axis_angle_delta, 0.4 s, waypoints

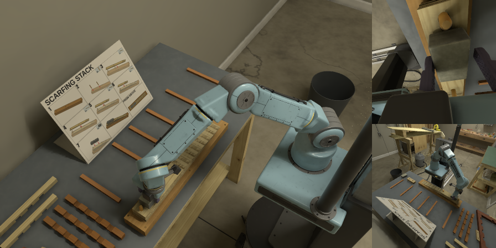R 421 503 97, 2 0 -100, 100 -2 2, 57. Base. Camera 26 914 1167, 35 -53 -77, -83 -55 0

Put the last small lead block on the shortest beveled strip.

position: 0.3 -4.2 4.4; rotation: 0.01 -0.02 -1.00 6.0
base: 0.0 0.0 0.0
